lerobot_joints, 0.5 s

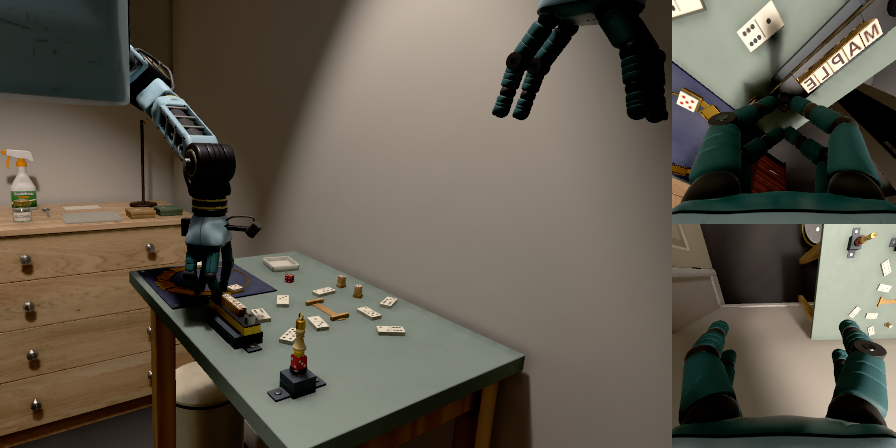R joints 102 70 -89 99 -84 102 120, 462 -359 382, 0 0 -100, 0 100 0, 112, tips 19 -66 131, 19 66 131, -19 66 131, -19 -66 131. L joints 66 48 -114 122 -129 66 -46, 295 153 58, 0 0 -100, -68 -74 0, 12, tips 19 14 130, 19 -14 131, -19 -6 127, -19 6 127. Torso joints 821. Base. Camera 7 -599 343, 58 79 -20, 81 -58 6
{"right_j1.pos": 102.3, "right_j2.pos": 69.6, "right_j3.pos": -88.6, "right_j4.pos": 99.1, "right_j5.pos": -83.6, "right_j6.pos": 102.1, "right_j7.pos": 120.2, "right_grip.pos": 100, "right_thumb_x.pos": 18.6, "right_thumb_y.pos": -65.9, "right_thumb_z.pos": 131.1, "right_index_x.pos": 18.6, "right_index_y.pos": 65.7, "right_index_z.pos": 131.2, "right_middle_x.pos": -18.6, "right_middle_y.pos": 65.7, "right_middle_z.pos": 131.2, "right_ring_x.pos": -18.6, "right_ring_y.pos": -65.7, "right_ring_z.pos": 131.2, "left_j1.pos": 66.3, "left_j2.pos": 47.9, "left_j3.pos": -113.9, "left_j4.pos": 122.0, "left_j5.pos": -128.9, "left_j6.pos": 66.0, "left_j7.pos": -46.3, "left_grip.pos": 11, "left_thumb_x.pos": 18.9, "left_thumb_y.pos": 14.0, "left_thumb_z.pos": 130.3, "left_index_x.pos": 18.6, "left_index_y.pos": -14.2, "left_index_z.pos": 130.8, "left_middle_x.pos": -18.6, "left_middle_y.pos": -5.8, "left_middle_z.pos": 127.2, "left_ring_x.pos": -18.6, "left_ring_y.pos": 6.1, "left_ring_z.pos": 127.5, "t1.pos": 821.4, "forward.pos": 0.0, "left.pos": 0.0, "turn_left.pos": 0.0}

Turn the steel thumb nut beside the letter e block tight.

{"right_j1.pos": 102.3, "right_j2.pos": 69.7, "right_j3.pos": -88.6, "right_j4.pos": 99.1, "right_j5.pos": -83.6, "right_j6.pos": 102.1, "right_j7.pos": 120.2, "right_grip.pos": 100, "right_thumb_x.pos": 18.6, "right_thumb_y.pos": -65.8, "right_thumb_z.pos": 131.2, "right_index_x.pos": 18.6, "right_index_y.pos": 65.7, "right_index_z.pos": 131.2, "right_middle_x.pos": -18.6, "right_middle_y.pos": 65.7, "right_middle_z.pos": 131.2, "right_ring_x.pos": -18.6, "right_ring_y.pos": -65.7, "right_ring_z.pos": 131.2, "left_j1.pos": 80.0, "left_j2.pos": 42.3, "left_j3.pos": -126.4, "left_j4.pos": 118.0, "left_j5.pos": -120.9, "left_j6.pos": 57.4, "left_j7.pos": -125.6, "left_grip.pos": 0, "left_thumb_x.pos": 18.9, "left_thumb_y.pos": 7.3, "left_thumb_z.pos": 128.5, "left_index_x.pos": 18.6, "left_index_y.pos": -2.1, "left_index_z.pos": 125.7, "left_middle_x.pos": -18.6, "left_middle_y.pos": -4.1, "left_middle_z.pos": 126.4, "left_ring_x.pos": -18.6, "left_ring_y.pos": 3.3, "left_ring_z.pos": 126.6, "t1.pos": 821.3, "forward.pos": 0.0, "left.pos": 0.0, "turn_left.pos": 0.0}
